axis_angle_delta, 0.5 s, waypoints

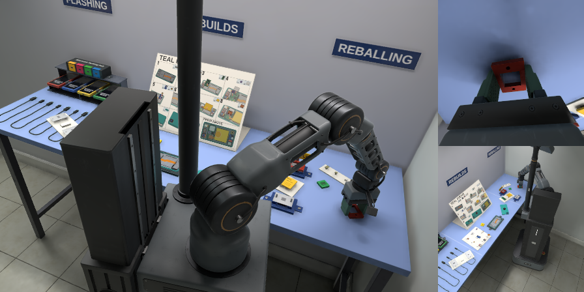R 465 354 14, 0 0 -100, -95 -30 0, 48. Base. Camera 114 -490 790, -12 81 -58, 98 19 6

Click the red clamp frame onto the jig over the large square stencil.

position: 0.0 0.0 2.8; gripper: 3.8
base: 0.0 0.0 0.0
